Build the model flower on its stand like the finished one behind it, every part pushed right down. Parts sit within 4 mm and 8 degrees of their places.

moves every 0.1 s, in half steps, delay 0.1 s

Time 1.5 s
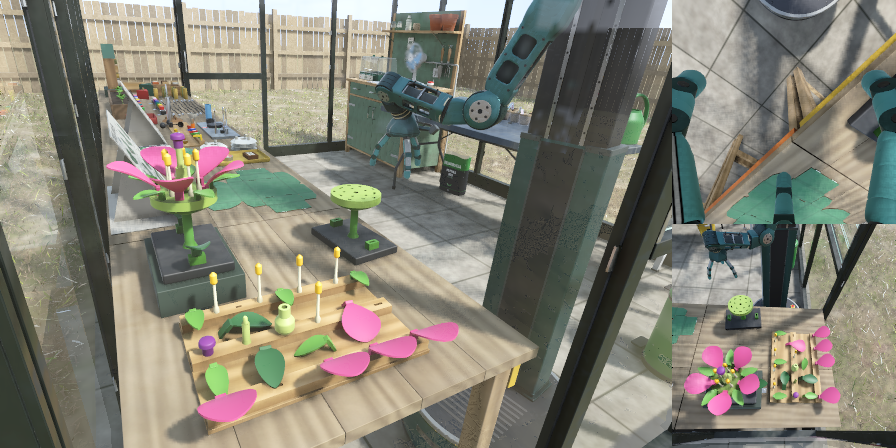C524 R551587553500600500421500439148t500416653i573542653m427542653e592536506

hold
R501500496500498500500t500506500i495497500m505497500
R502500488500494500500t500512500i490494500m510494500
R504500478501488498500i490494500m510494500
R503498469503482499500t500509500i491495500m509495500
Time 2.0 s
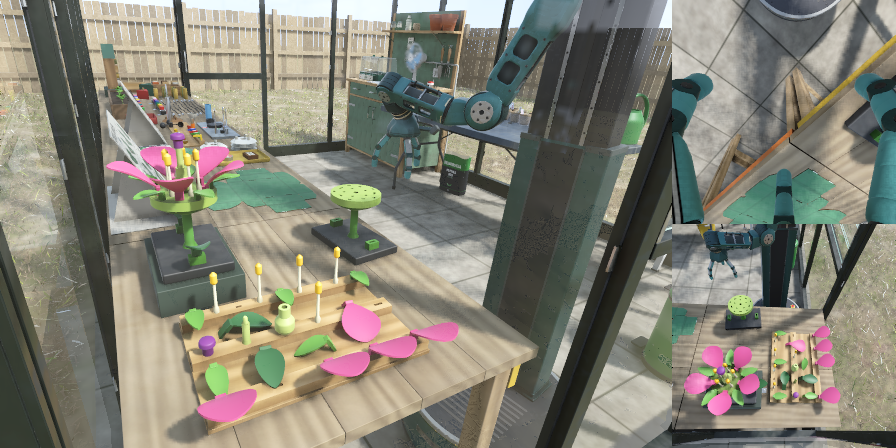C524 R551587551500600500423500436135t500424653i566538653m434538653e592537505

R505498457503474499500t500506500i491495500m509495500
R509498446503468497500t500505500i491495500m509495500
R510498438503464497500t500505500i491495500m509495500
R511498434503462497500t500507500i491495500m509495500
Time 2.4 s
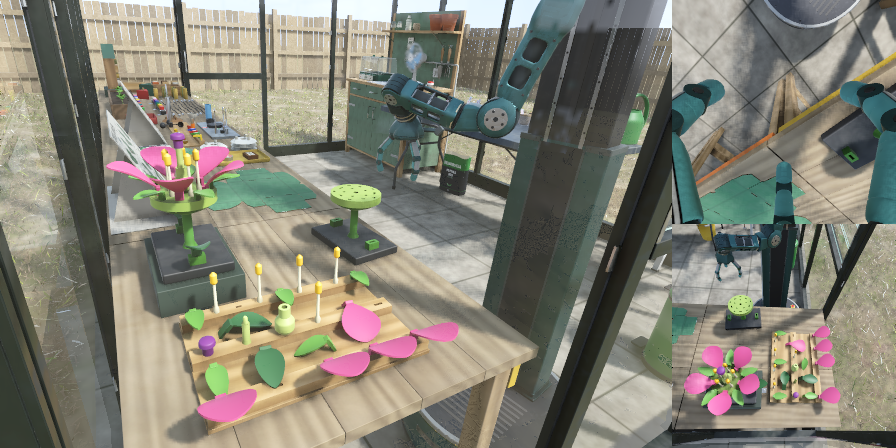C524 R552587542502600503437503422113t500433653i555532653m445532653e598539499

R511498434503462497500t500508500i491495500m510495500
R509498433503462497500t500508500i490494500m510494500
R509498433503462497500t500508500i490494500m510494500
R511496434503462499500t500508500i490494500m510494500
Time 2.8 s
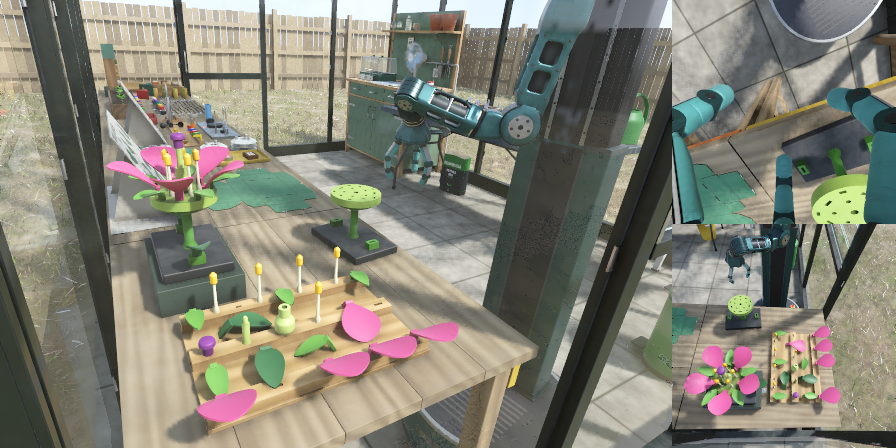C524 R555586527503600506462507408091t500442653i545526653m456526653e608542491

R511496434503462499500t500508500i490494500m510494500
R511496434503462497500t500508500i489494500m511494500
R511498434503462497500t500511500i489494500m511494500
R509498435503462499500t500512500i489494500m511494500
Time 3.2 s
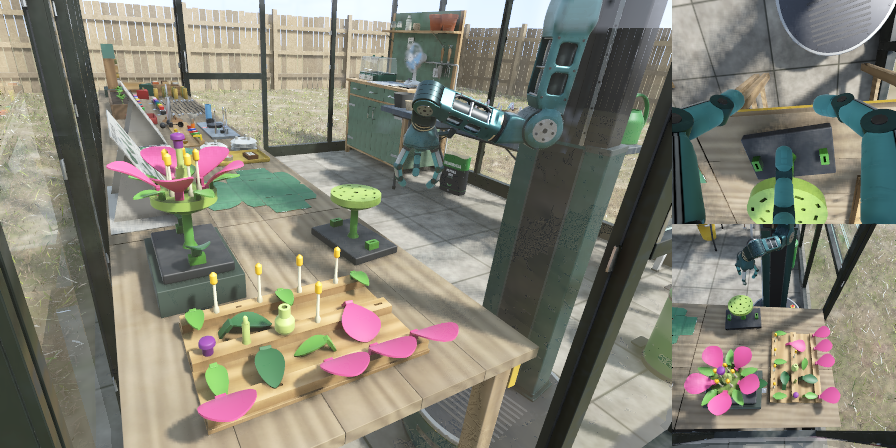C524 R557585514502599510489510401066t500451653i533519653m467519653e618542488

R509498435503462499500t500512500i495497500m505497500
R509496433503460497500t500513500i496497500m504498500
R509496433503460497500t500504499i497498499m503498499
R509496433503462497500t500510497i485491494m515491494
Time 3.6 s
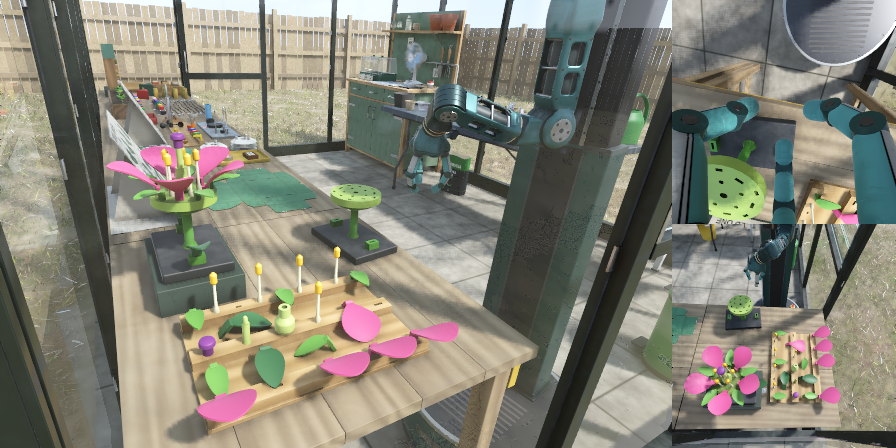C524 R559585501501599513514513402046t500465653i526515653m475515653e625542489

R509496433503462499500t500503500i499499500m501499500
R509496433503462499500t500507498i493496497m507496497
R509496435503462499500t500516495i486492492m514492492
R511496436503462497500t500501501i505503502m495503502
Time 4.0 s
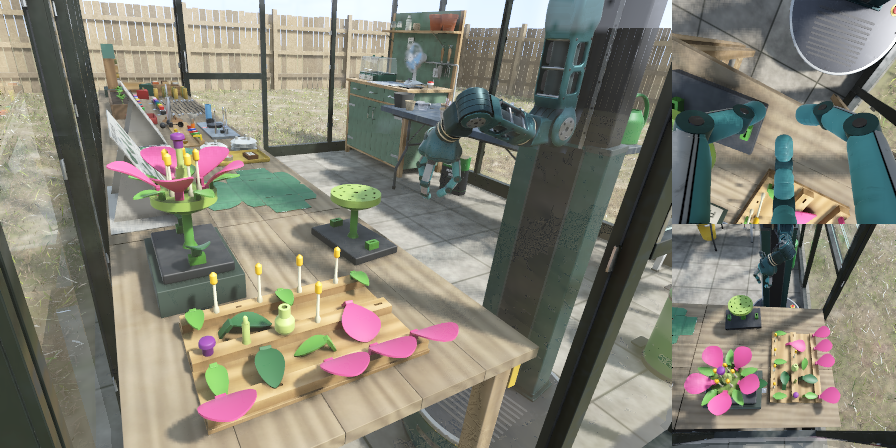C524 R561584487498599517541516410031t500472652i519511651m481511651e627542493

R511494434503462497500
R509494433503462497500
R507492434505462498500
R507492434504462499500i502501500m498501500
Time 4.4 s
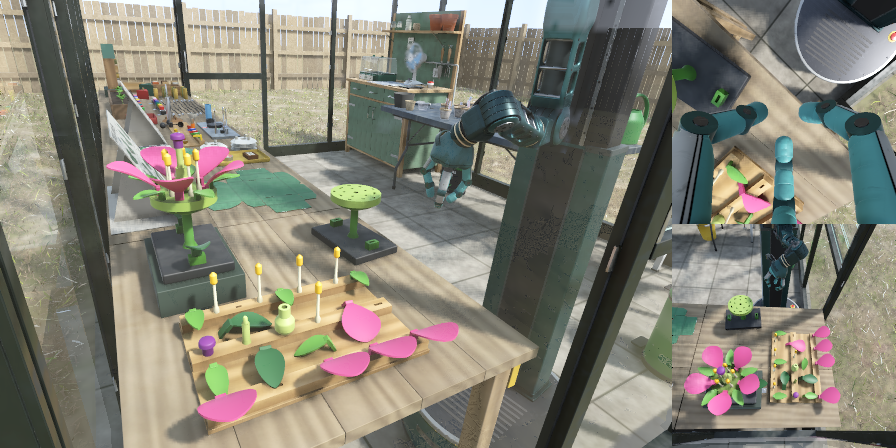C524 R563583473494598519565518426034t500474652i522513652m478512652e625542494

R506492436504462499500
R503494439505464498500
R501494456504476499500
hold
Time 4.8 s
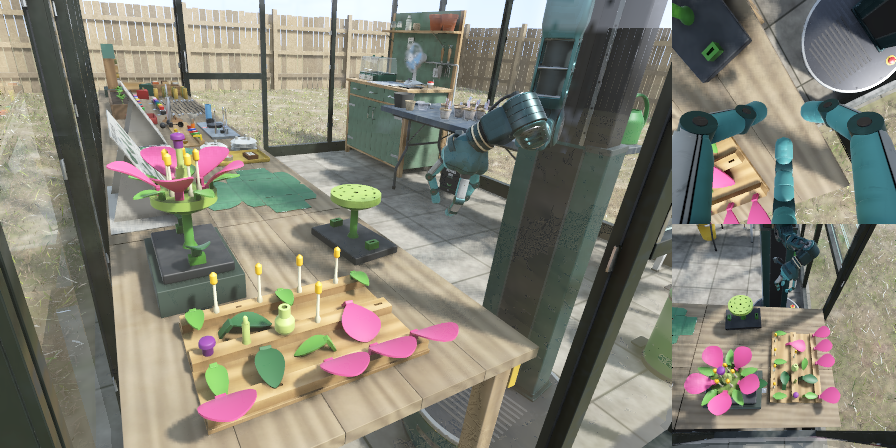C524 R564581460489597521583521447037t500473653i523514652m477513652e621542492

R501500496498498499500
hold
hold
B500500495
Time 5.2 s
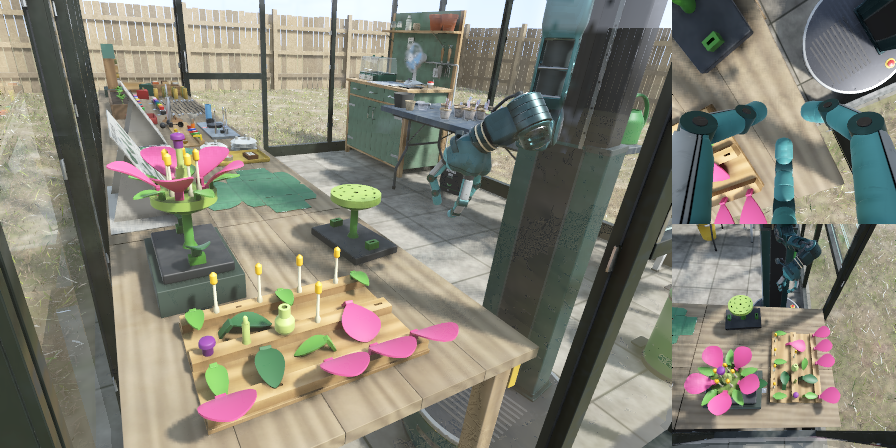C524 R565581457489597521585520451037t500473653i523514652m477514652e621542491

B500500483
B500500466
R497500501 B500500451
B500500439
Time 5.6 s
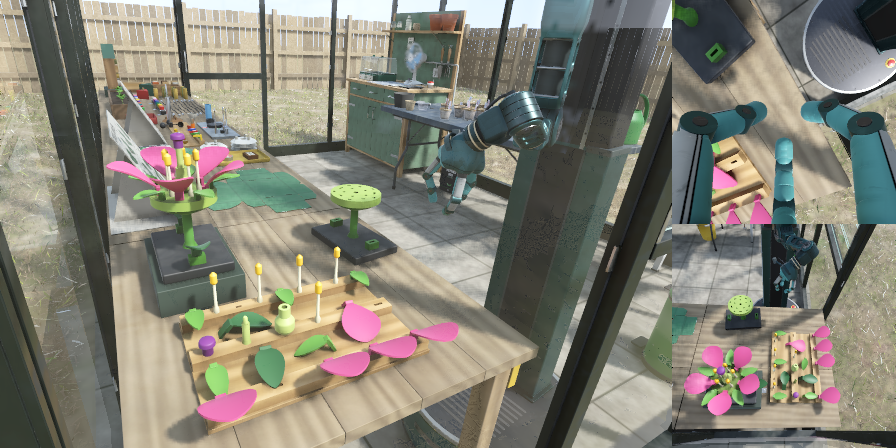C524 R562581462490597522582521446037t500473653i523514652m477514652e620542492

B500500431
B500500428
B500500431
B500500438
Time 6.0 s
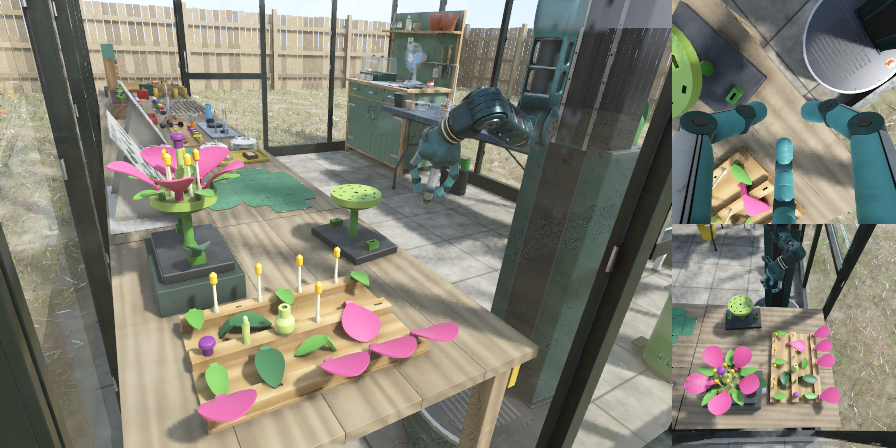C524 R555581477495597523569520431037t500473653i523514652m477514652e619542495

B500500448
B500500461
B500500478
B502500493
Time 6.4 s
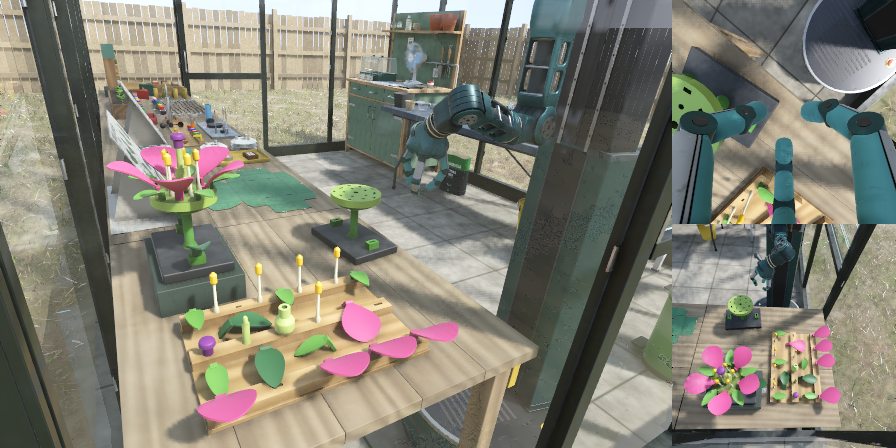C524 R553581489498597524559520422038t500473653i523514652m477514652e618542497

R501500498 B509500501
B520500502
B532500501
B542500500
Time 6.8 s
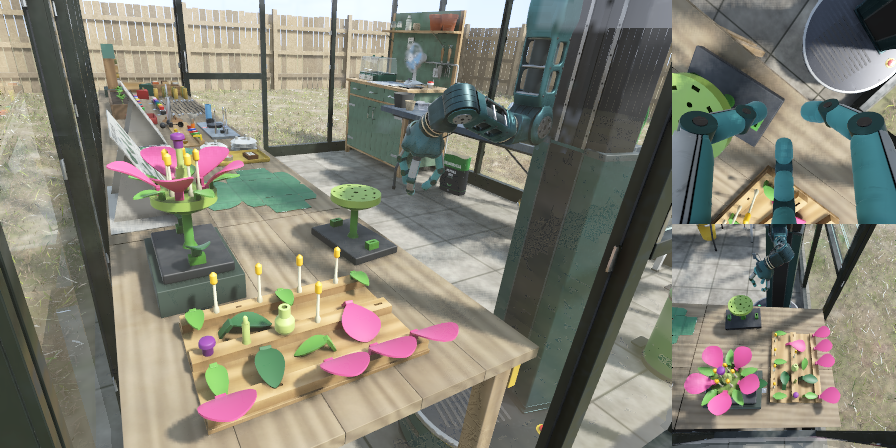C524 R549580488497597524558521421038t500473653i523514652m477514652e614542496

B551500500
B558500499
B563500499
B567500499
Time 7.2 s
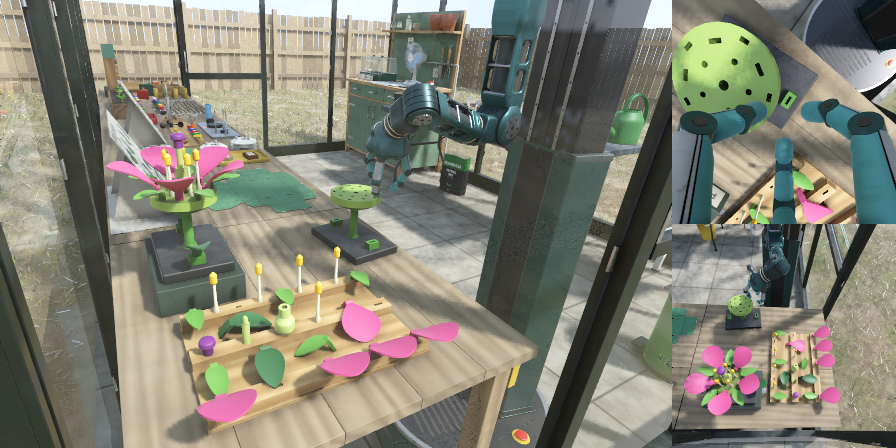C524 R530581483498597524558520421038t500473653i523514652m477514652e594542491

B569500500
R498500499 B568500500
B565500500
B561500500
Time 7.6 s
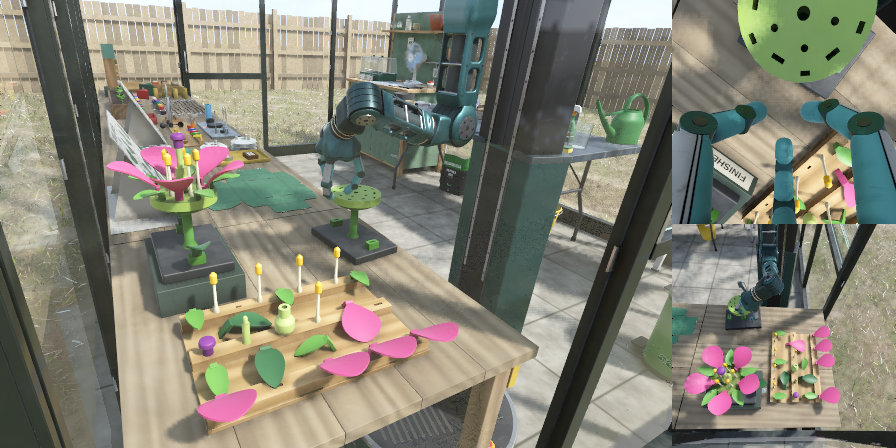C524 R498581475498597524558520421038t500473653i523514652m477514652e567542484

B555500500
B548500500
B539500499
B528500499
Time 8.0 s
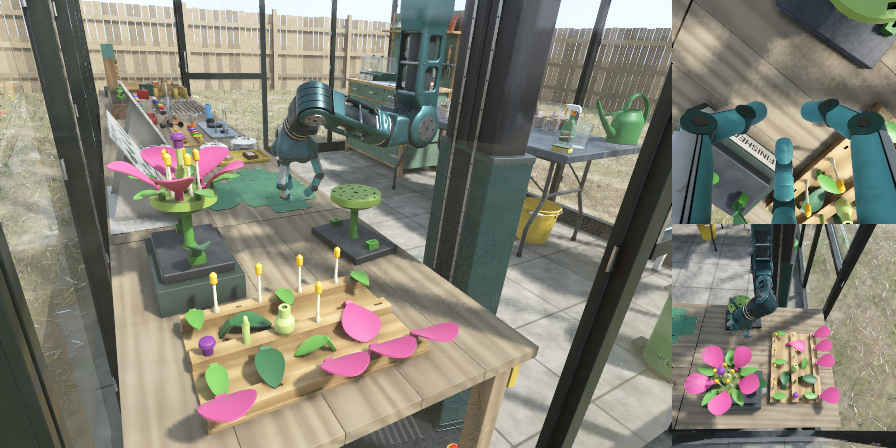C524 R478581470498597524558520421038t500473653i523514652m477514652e543542478

B516500500
B506500502
B500500512
B499500529
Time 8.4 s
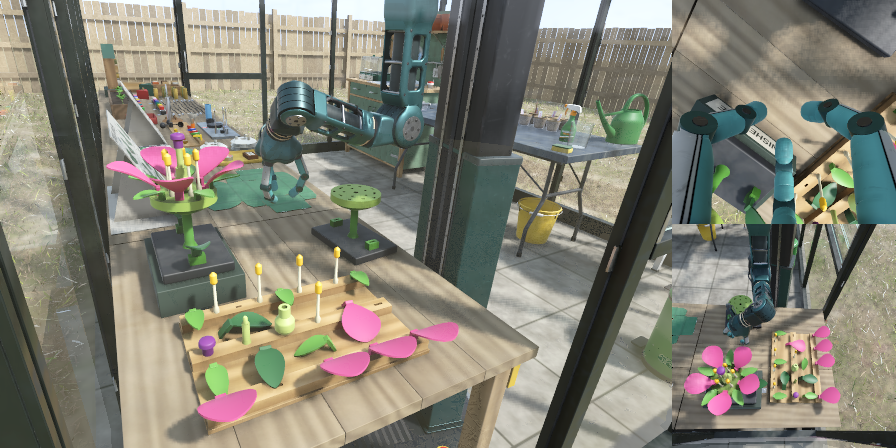C524 R470581468498597524558520421038t500473653i523514652m477514652e535542476

B500500547
B500500559
R497502497 B500500567
B500500569
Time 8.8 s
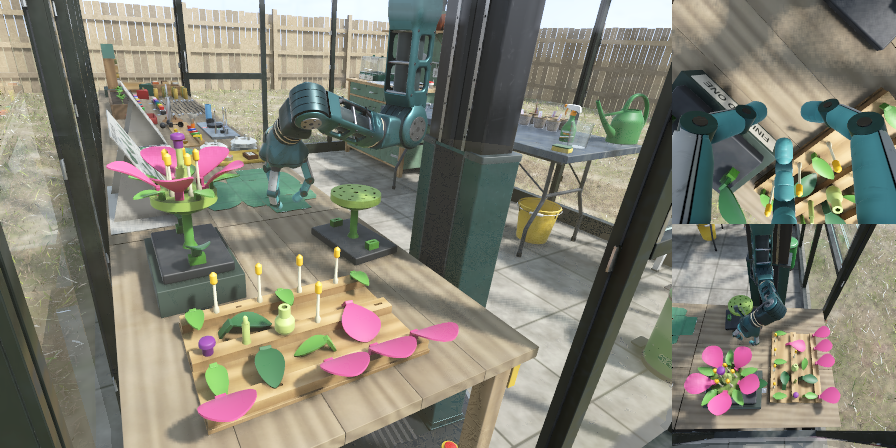C524 R473580459495597523567520429038t500473653i523514652m477514652e536542475

B500500565
B500500555
B500500542
B500500526
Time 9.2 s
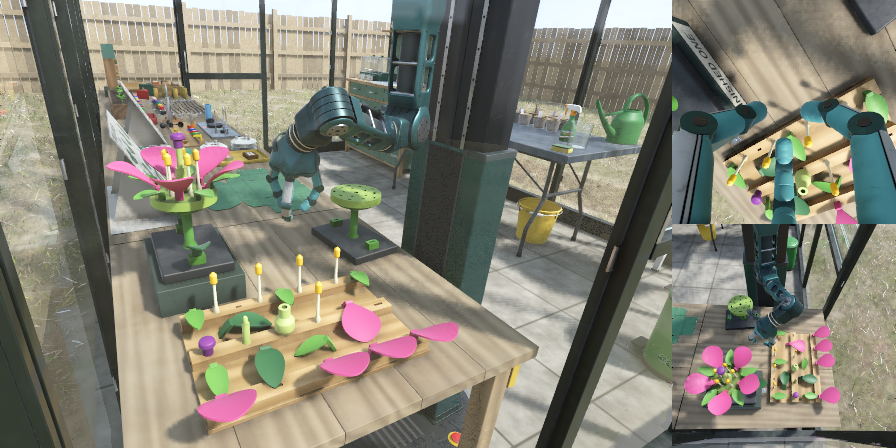C524 R479580443490597522580521444038t500473653i523514652m477514652e538542472

hold
R497500501
hold
hold
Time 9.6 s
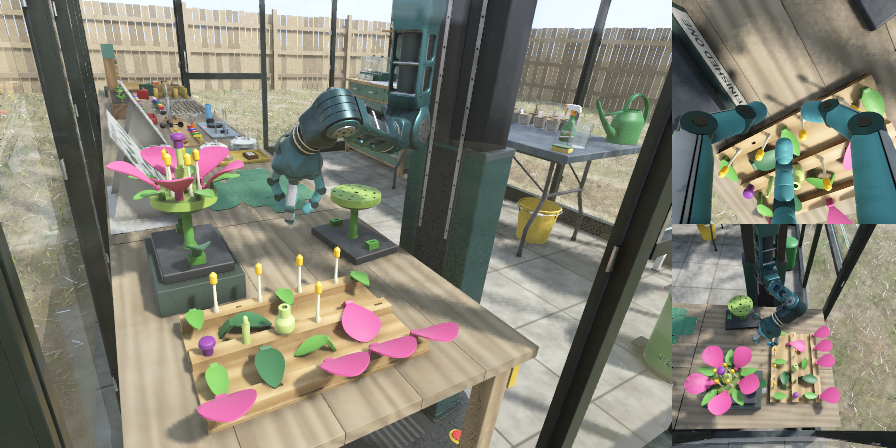C524 R480581440490597522582520446038t500473653i523514652m477514652e538542471

hold
hold
R500504500
R500514500e500514500
R500532500e500532500
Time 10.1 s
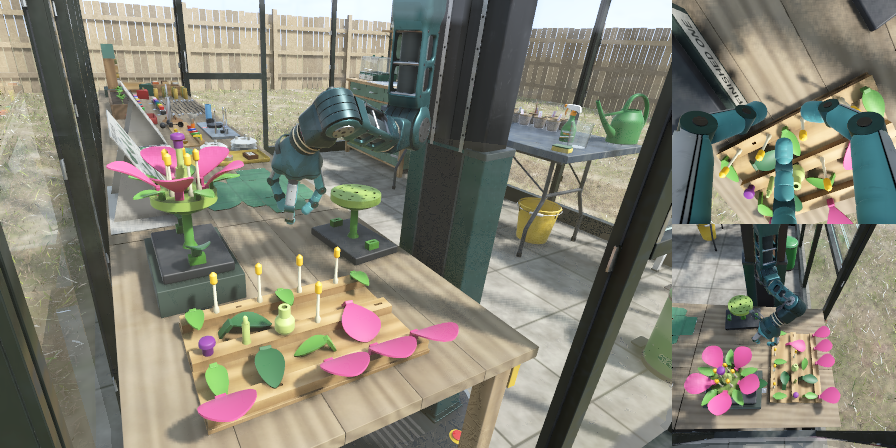C524 R480581441490597522582520446038t500473653i523514652m477514652e538542471

R500544500e500544500
R500548500e500544500
R500546500e500542500
R500534500e498542499
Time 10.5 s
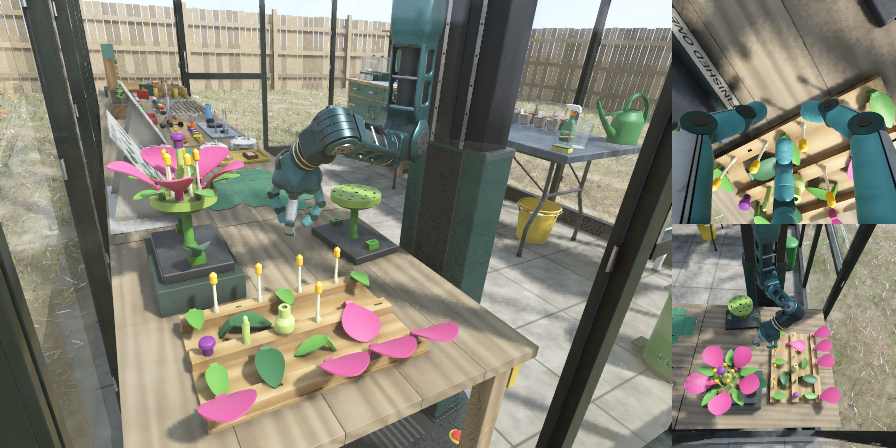C524 R480588441490597522582520446038t500473653i523514652m477514652e538550471

R500516500e499526497
hold
hold
hold
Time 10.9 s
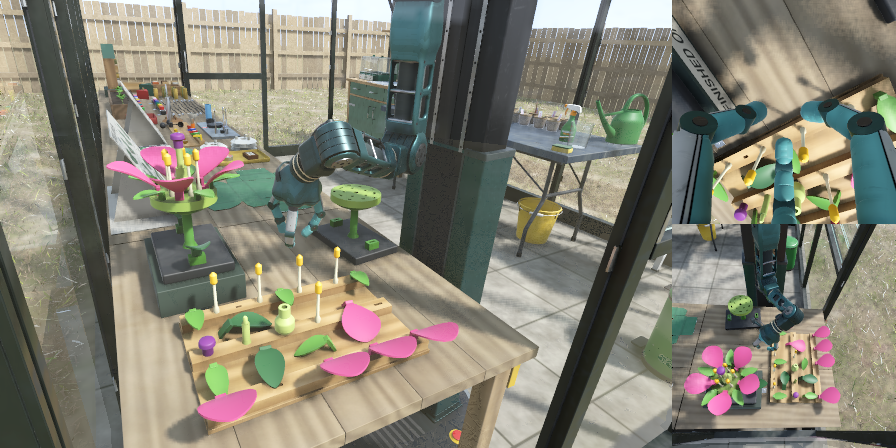C524 R480594441490597522582520446038t500473653i523514652m477514652e538556471

hold
R498498476504488499500
R494492451510476502500
R490488435513468500500
